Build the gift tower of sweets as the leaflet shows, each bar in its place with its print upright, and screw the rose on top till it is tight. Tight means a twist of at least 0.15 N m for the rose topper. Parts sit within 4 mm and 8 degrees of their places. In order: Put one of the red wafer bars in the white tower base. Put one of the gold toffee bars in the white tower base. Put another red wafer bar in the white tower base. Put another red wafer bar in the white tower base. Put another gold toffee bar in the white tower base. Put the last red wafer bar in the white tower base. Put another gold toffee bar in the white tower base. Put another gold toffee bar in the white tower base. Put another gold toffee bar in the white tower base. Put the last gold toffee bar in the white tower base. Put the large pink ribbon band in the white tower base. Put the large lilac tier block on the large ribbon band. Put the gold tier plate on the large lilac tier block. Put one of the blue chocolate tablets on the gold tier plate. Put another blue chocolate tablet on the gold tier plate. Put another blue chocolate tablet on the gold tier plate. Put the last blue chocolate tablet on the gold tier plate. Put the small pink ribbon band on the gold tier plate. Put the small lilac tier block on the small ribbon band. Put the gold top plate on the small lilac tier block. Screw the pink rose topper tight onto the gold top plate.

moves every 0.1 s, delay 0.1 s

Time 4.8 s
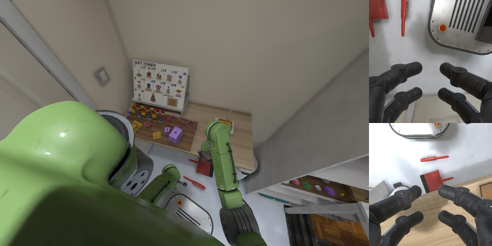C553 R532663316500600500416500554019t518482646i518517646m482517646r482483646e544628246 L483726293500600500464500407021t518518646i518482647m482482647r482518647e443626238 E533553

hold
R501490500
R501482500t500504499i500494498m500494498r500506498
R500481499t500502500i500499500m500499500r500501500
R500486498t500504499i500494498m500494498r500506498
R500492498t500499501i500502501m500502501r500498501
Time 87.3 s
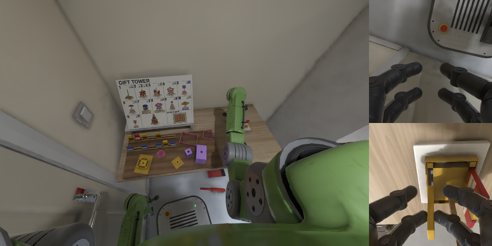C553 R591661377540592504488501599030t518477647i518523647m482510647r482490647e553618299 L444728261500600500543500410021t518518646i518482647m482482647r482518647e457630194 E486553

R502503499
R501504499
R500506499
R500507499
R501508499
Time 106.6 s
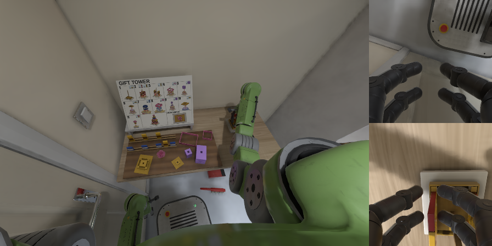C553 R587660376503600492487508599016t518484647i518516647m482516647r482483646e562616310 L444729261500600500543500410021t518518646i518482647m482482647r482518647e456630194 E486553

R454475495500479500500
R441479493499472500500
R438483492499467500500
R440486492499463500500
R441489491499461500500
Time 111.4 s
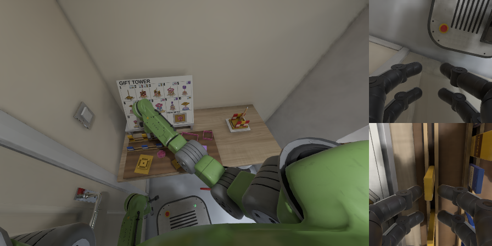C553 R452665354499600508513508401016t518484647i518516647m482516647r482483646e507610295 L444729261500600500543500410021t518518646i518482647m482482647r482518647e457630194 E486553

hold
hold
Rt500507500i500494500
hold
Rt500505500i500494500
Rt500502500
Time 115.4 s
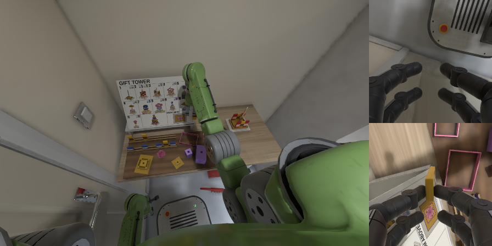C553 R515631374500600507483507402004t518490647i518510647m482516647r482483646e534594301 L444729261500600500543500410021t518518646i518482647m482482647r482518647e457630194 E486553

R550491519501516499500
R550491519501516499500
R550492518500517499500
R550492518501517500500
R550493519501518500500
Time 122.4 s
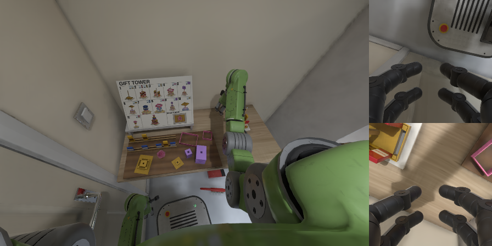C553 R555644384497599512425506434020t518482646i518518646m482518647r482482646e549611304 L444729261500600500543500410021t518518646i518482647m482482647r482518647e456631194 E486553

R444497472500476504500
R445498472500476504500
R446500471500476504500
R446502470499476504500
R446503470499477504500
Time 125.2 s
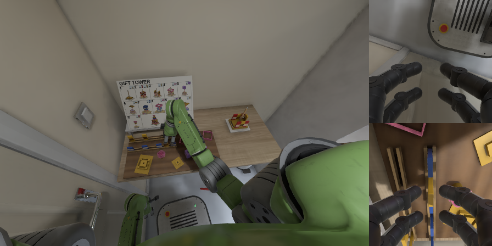C553 R475657341476597497513500401020t518482646i518518646m482518647r482482646e530623282 L444729261500600500543500410021t518518646i518482647m482482647r482518647e457631194 E486553

R501519500
R501518500
R501514499
R501509499
R500505499
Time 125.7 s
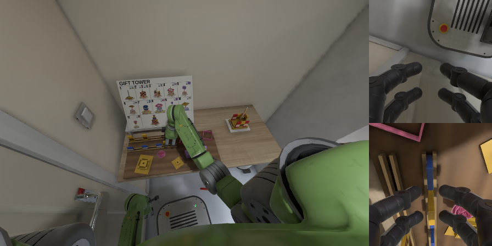C553 R476666341476597496512499401020t518482646i518518646m482518647r482482646e530626281 L444729261500600500543500410021t518518646i518482647m482482647r482518647e457631194 E486553

R500502499
hold
hold
Rm500491499r500508500
Rm500491499
Rm500493500
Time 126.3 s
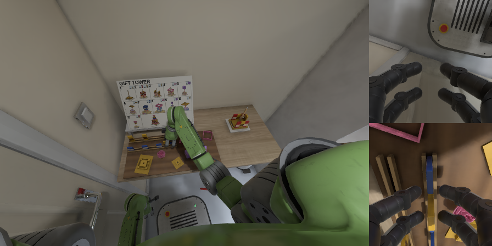C553 R475667341476597496512499401020t518482646i518518646m482513646r482487647e530626281 L444729261500600500543500410021t518518646i518482647m482482647r482518647e457631194 E486553

hold
Rm500497500r500504499
Rm500495499r500505499
Rm500493499r500506499
Rm500492498r500507498
Rm500492498r500508498
Rm500491496r500509496
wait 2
R501496499
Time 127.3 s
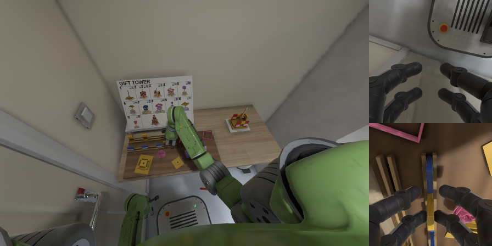C553 R475667341476597496512499401020t518482646i518518646m482510647r482489647e530626281 L444729261500600500543500410021t518518646i518482647m482482647r482518647e457631194 E486553

R501490499
R500481500
R500474500
R500465499
R500460499
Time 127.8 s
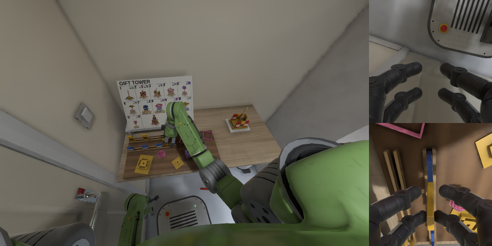C553 R476656341476597497512500401020t518482646i518518646m482510647r482489647e529622282 L444729261500600500543500410021t518518646i518482647m482482647r482518647e457631194 E486553

R500466500
R500477500
R501488499
hold
hold
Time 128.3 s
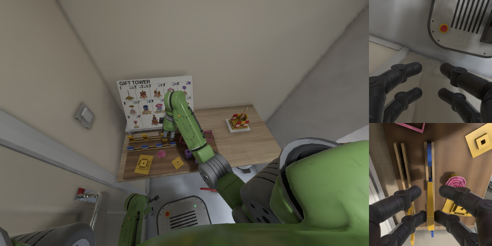C553 R476645341476597496512499401020t518482646i518518646m482510647r482489647e528616284 L444729261500600500543500410021t518518646i518482647m482482647r482518647e457631194 E486553

hold
R511499509
R523498519
R535497525500502500500
R543497525500505500500
R548498522500509500500e516492502 Le500501500
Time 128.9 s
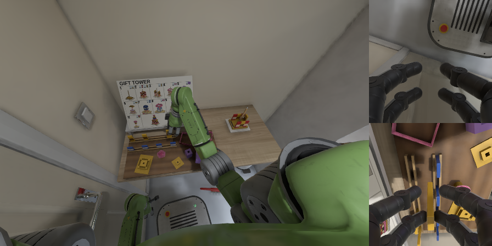C553 R487645350476597497510499401020t518482646i518518646m482510647r482489647e533614287 L444729261500600500543500410021t518518646i518482647m482482647r482518647e457631194 E486553

R551498518500513499500e517492498 Le500502500
R552497515501515499500e517496497
R552497513501515499500
R552498510500516499500
R553498509500517499500
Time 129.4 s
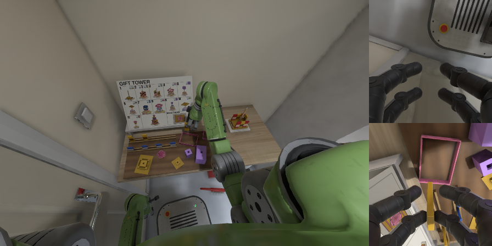C553 R514644359476597503485499401020t518482646i518518646m482510647r482489647e541612287 L444730261500600500543500410021t518518646i518482647m482482647r482518647e457632194 E486553

R553497508500517499500
R553497507500518500500
R553497506500518500500
R553496506500518499500
R552496505500518499500
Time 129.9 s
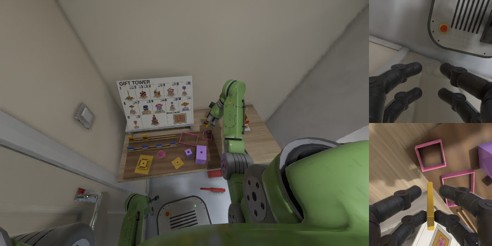C553 R543643364477597511454499411020t518482646i518518646m482510647r482489647e550612287 L444730261500600500543500410021t518518646i518482647m482482647r482518647e457632194 E486553

R552496505500519499500
R553495504500519499500
R553495504500518499500
R553495505501518499500
R553495506500518499500
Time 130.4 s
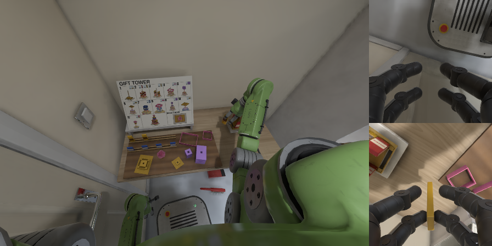C553 R572641367483597517426499432020t518482646i518518646m482510647r482489647e559611291 L444730261500600500543500410021t518518646i518482647m482482647r482518647e457632194 E486553

R553495506500518499500
R552495507500518499500
R551497509501518499500
R551498511501517498500
R548504513500516499500
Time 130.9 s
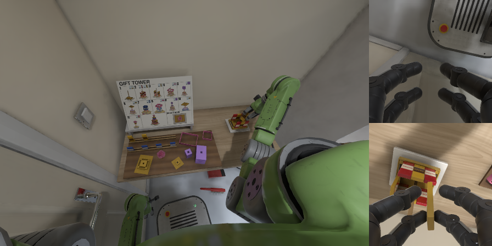C553 R601639372489597522408499460020t518482646i518518646m482510647r482489647e572608299 L444730261500600500543500410021t518518646i518482647m482482647r482518647e456632193 E486553

R541512515500515499500
R524523514501513499500
R506533511501512498500
R493533505501509498500
R487528501501506499500
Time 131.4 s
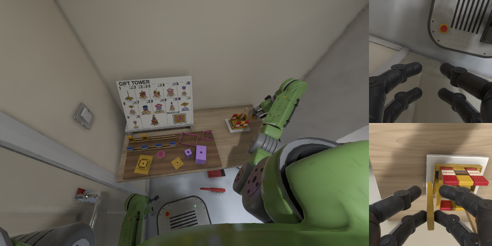C553 R615651379496597522401499484020t518482646i518518646m482510647r482489647e576613303 L444730261500600500543500410021t518518646i518482647m482482647r482518647e456632193 E486553

R488521499
R492515498501501499500
R496507499
hold
R499499499
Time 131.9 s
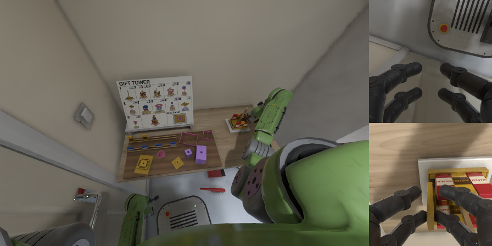C553 R612659379498597524401500489020t518482646i518518646m482510647r482489647e573617301 L444730261500600500543500410021t518518646i518482647m482482647r482518647e456632193 E486553

hold
hold
hold
R498498498
hold
hold
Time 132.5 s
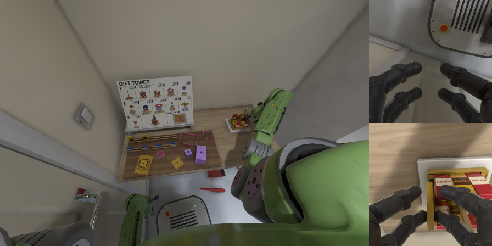C553 R611659379498597524401500488020t518482646i518518646m482510647r482489647e573617301 L444730261500600500543500410021t518518646i518482647m482482647r482518647e456632193 E486553

hold
R499503500500500501500
R498506501500500502500
R498504502
R497501502
hold
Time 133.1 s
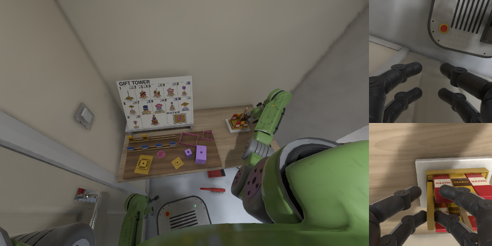C553 R611661380496597524401499488020t518482646i518518646m482510647r482489647e573618301 L444730261500600500543500410021t518518646i518482647m482482647r482518647e456632193 E486553

hold
R500501498
R500505498
R499508498
R499508499
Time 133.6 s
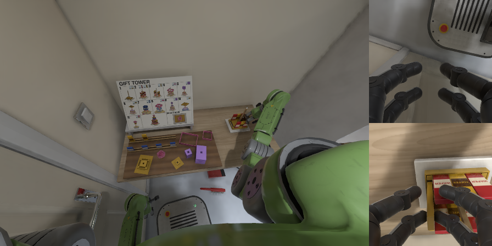C553 R611663380496597524401499488020t518482646i518518646m482510647r482489647e573619301 L444730261500600500543500410021t518518646i518482647m482482647r482518647e456632193 E486553

R499507499
R499506499
hold
hold
Rt500502500i500498500m500506500r500494500
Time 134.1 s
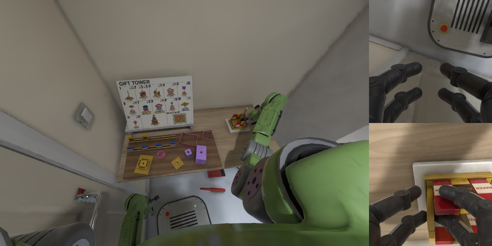C553 R611666380496597524401499488020t518482646i518518646m482510647r482489647e573619301 L444730261500600500543500410021t518518646i518482647m482482647r482518647e456632194 E486553

R500500499m500508499r500492499
hold
Rm500506500r500494500
Rm500501500r500499500
Rr500501500
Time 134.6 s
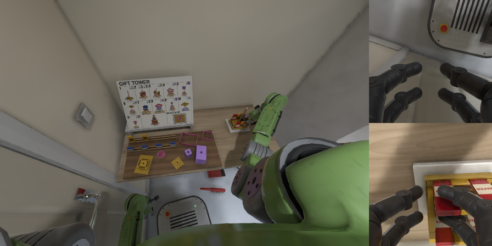C553 R611667380496597524401499488016t518484646i518516646m482517646r482483646e573620301 L444730261500600500543500410021t518518646i518482647m482482647r482518647e456632193 E486553

Rm500498500r500502500
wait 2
R499484499
R497469498500499500500
R487463491499495499500
R475466484498491499500
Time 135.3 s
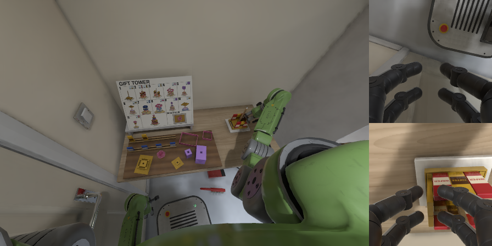C553 R608657378496597523401499485016t518484646i518516646m482516646r482483646e572617300 L444730261500600500543500410021t518518646i518482647m482482647r482518647e456632193 E486553

R460472481498487499500
R449480480497484499500
R442487482496481499500
R440490485496479499500
R439494488497477498500
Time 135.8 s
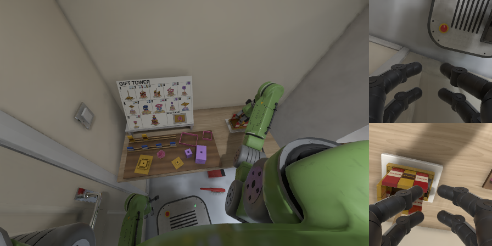C553 R583646369493598518410502457016t518484646i518516646m482516646r482483646e560616293 L444730261500600500543500410021t518518646i518482647m482482647r482518647e456632194 E486553

R438496490497476498500
R438497491497475498500
R438498492497475497500
R437499493497475497500
R437500494498475497500
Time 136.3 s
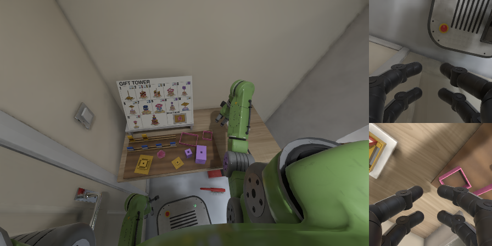C553 R550645365493599510438504421016t518484646i518516646m482516646r482483646e548614288 L444730261500600500543500410021t518518646i518482647m482482647r482518647e456632194 E486553

R438500494499475497500
R439501494499475497500
R439501495500476497500
R438501496500477497500
R438501496500479497500
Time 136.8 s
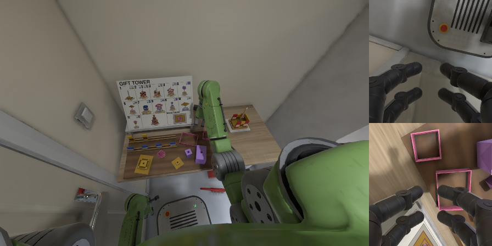C553 R516646362497600506479506402016t518484646i518516646m482516646r482483646e537612289 L444730261500600500543500410021t518518646i518482647m482482647r482518647e457632194 E486553

R439502495501481498500
R439502495501483499500
R439502495501485499500
R440502495501488499500
R440503495501492500500
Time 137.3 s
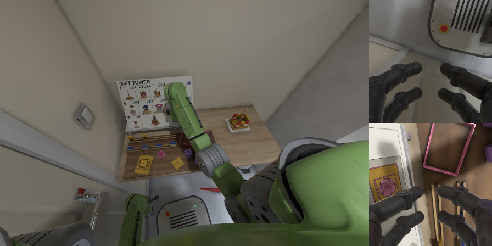C553 R483647359500600507510507401016t518484646i518516646m482516646r482483646e522610294 L444730261500600500543500410021t518518646i518482647m482482647r482518647e457632194 E486553

R439502494
R439503493
R440503492
R441503492
R443504490
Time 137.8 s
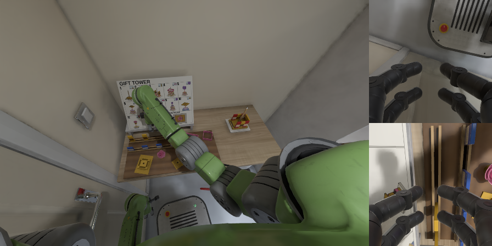C553 R451649355501600507513507401016t518484646i518516646m482516646r482483646e503606299 L444730261500600500543500410021t518518646i518482647m482482647r482518647e457632193 E486553

R446505489
R456507490
R469508492
R485511495
R496512498
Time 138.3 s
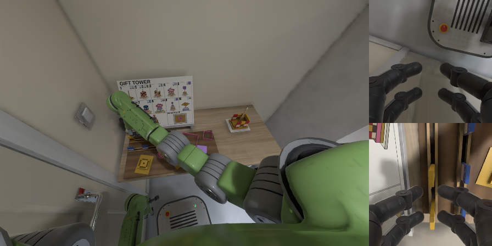C553 R430654351500600507513507401016t518484646i518516646m482516646r482483646e491601299 L445730261500600500543500410021t518518646i518482647m482482647r482518647e457632193 E486553

R501508500
hold
hold
hold
hold
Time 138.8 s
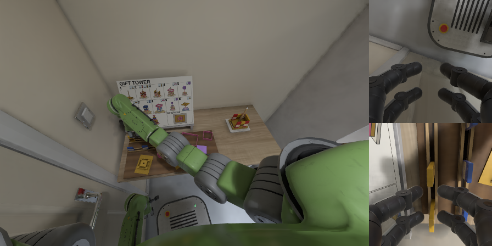C553 R429656351499600507513507401016t518484646i518516646m482516646r482483646e491602299 L444730261500600500543500410021t518518646i518482647m482482647r482518647e457632193 E486553

hold
R503499500
R504499500
hold
hold
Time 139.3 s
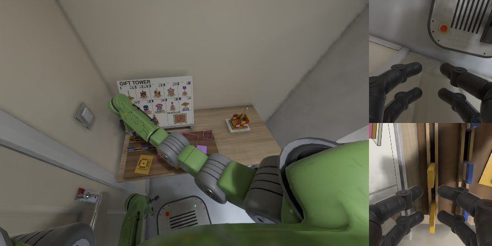C553 R430656351499600507513507401016t518484646i518516646m482516646r482483646e491602299 L444730261500600500543500410021t518518646i518482647m482482647r482518647e457632193 E486553

hold
R501508499
R501516499
R501518499
R501516500
R502513499
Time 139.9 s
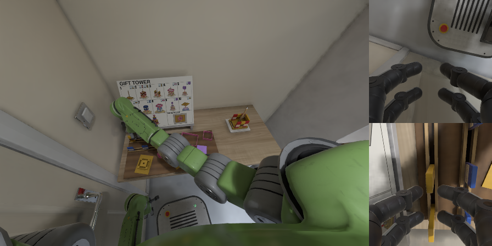C553 R430663351499600507513507401016t518484646i518516646m482516646r482483646e491605299 L444730261500600500543500410021t518518646i518482647m482482647r482518647e457632193 E486553

R502509499
hold
R501501500
hold
R501499499
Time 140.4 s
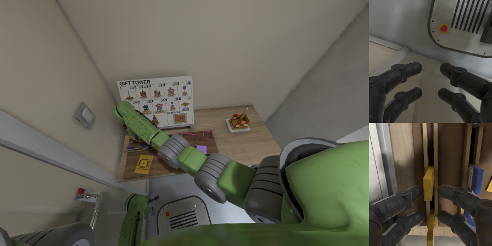C553 R430666351499600507513507401016t518484646i518516646m482516646r482483646e492606299 L444730261500600500543500410021t518518646i518482647m482482647r482518647e457632193 E486553

hold
hold
Rt500506500i500493500
hold
hold
Rt500502500
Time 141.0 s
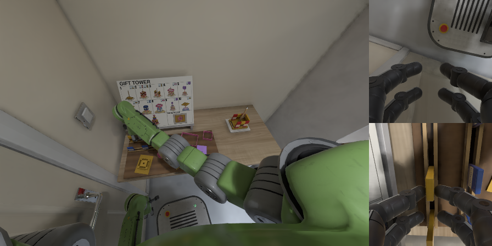C553 R430666351499600507513507401007t518489647i518511647m482516646r482483646e492606299 L444730261500600500543500410021t518518646i518482647m482482647r482518647e457632193 E486553

Rt500504500i500496499
Rt500505500i500495499
Rt500506500i500493499
Rt500506499i500492498
Rt500506498i500490497
Rt500506496i500489495
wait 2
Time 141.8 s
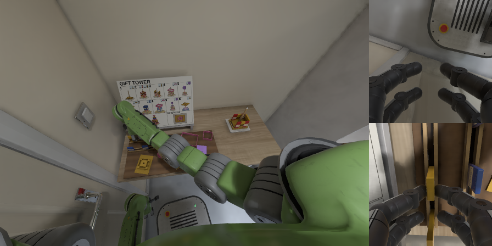C553 R430666351499600507513507401004t518490647i518511648m482516646r482483646e492606299 L444730261500600500543500410021t518518646i518482647m482482647r482518647e457632194 E486553

R501495500
R501489500
R501481499
R502474499
R501464499
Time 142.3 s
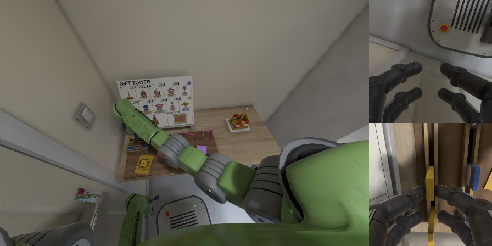C553 R430660351499600507513507401004t518490647i518510647m482516646r482483646e492604299 L444730261500600500543500410021t518518646i518482647m482482647r482518647e457632193 E486553

R501460499
R501466499
R501477499
R501488500
hold
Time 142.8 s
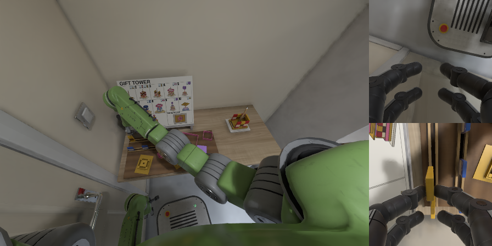C553 R430644351499600507513508401004t518490647i518510647m482516646r482483646e490597300 L444730261500600500543500410021t518518646i518482647m482482647r482518647e457632194 E486553

hold
hold
R517499499500501500500
R534499500500504500500
R547500503500508500500
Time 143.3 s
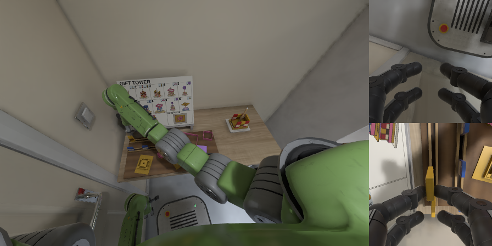C553 R435644351499600507512507401004t518490647i518510647m482516646r482483646e496601299 L445730261500600500543500410021t518518646i518482647m482482647r482518647e458632193 E486553

R554501505499512500500
R557501507499514499500
R557501508499515499500
R556501510499516499500
R556500510499517499500
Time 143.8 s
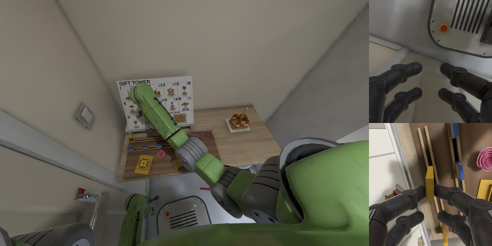C553 R462645355500600507488507401004t518490647i518510647m482516646r482483646e512608296 L444730261500600500543500410021t518518646i518482647m482482647r482518647e457632194 E486553

R557500511498517499500
R557500511498517499500
R557501512499518499500
R556501513499518499500
R556501514499518499500
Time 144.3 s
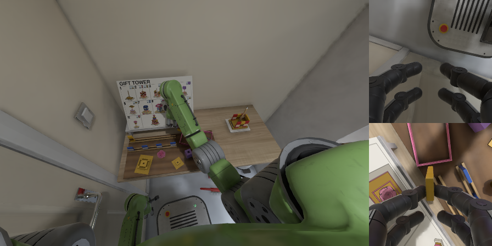C553 R492645361502600505457505410004t518490647i518510647m482516646r482483646e526610295 L444730261500600500543500410021t518518646i518482647m482482647r482518647e457632194 E486553

R556501515499518499500
R555501515499518499500
R555501515499518499500
R554501516499518499500
R554502516500518500500
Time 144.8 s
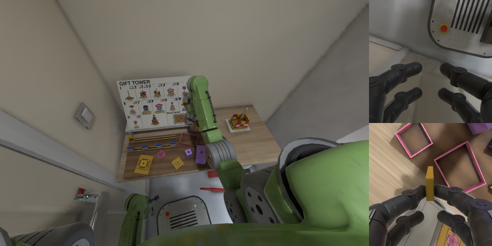C553 R522646370503600501430503429004t518490647i518510647m482516646r482483646e537610300 L444730261500600500543500410021t518518646i518482647m482482647r482518647e457632193 E486553

R553503517500517500500
R553503517500517499500
R553503518500517499500
R552504518500517500500
R552504519500516500500
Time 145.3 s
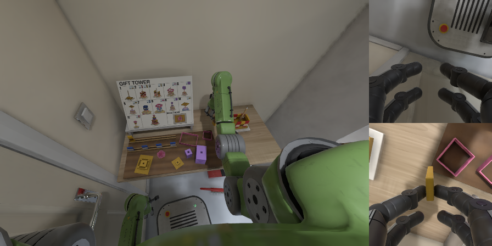C553 R551648380503600499411502455004t518490647i518510647m482516646r482483646e548610309 L444730261500600500543500410021t518518646i518482647m482482647r482518647e457632193 E486553

R552505519501515500500
R551507520501514500500
R548508519501513500500
R539509516501511499500
R528510511501507499500
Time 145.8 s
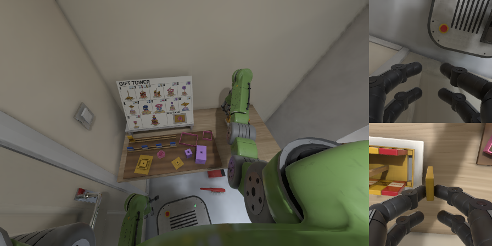C553 R578652391501600497402501481004t518490647i518510647m482516646r482483646e561607320 L444730261500600500543500410021t518518646i518482647m482482647r482518647e456632193 E486553

R516511506501503499500
R507511502
R502507499
hold
R499499499501500500500
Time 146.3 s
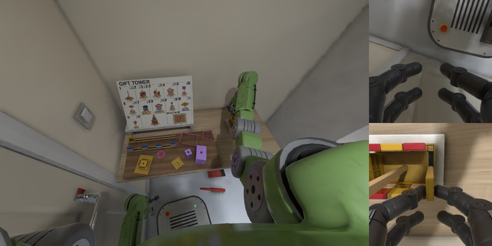C553 R585658393502600497401501485004t518490647i518510647m482516646r482483646e563607321 L444730261500600500543500410021t518518646i518482647m482482647r482518647e456632193 E486553

hold
hold
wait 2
R498498499
R497498498
hold
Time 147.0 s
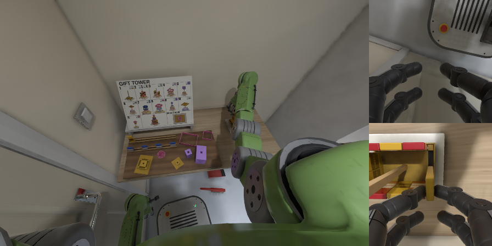C553 R584658393502600498401501485004t518490647i518510647m482516646r482483646e563607321 L444730261500600500543500410021t518518646i518482647m482482647r482518647e456632193 E486553

hold
hold
R500501499500501500500
R501504500500502500500
R501505500
R500505499
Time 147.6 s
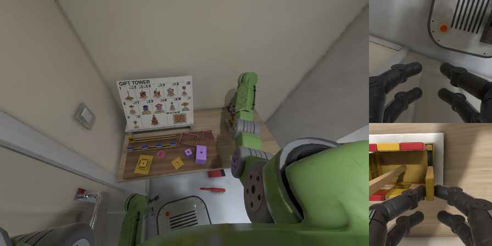C553 R584659394502600498401501487004t518490647i518510647m482516646r482483646e563607321 L444730261500600500543500410021t518518646i518482647m482482647r482518647e456632193 E486553

R499506498
R499507499
R499508500
R499508500
R500506500
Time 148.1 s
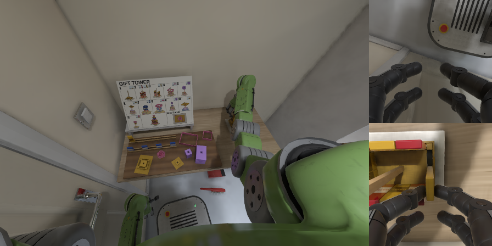C553 R584664394502600498401501487004t518490647i518510647m482516646r482483646e563609321 L444730261500600500543500410021t518518646i518482647m482482647r482518647e456632193 E486553

R499503500
hold
hold
hold
Rt500489499i500508500
Rt500487498i500508499
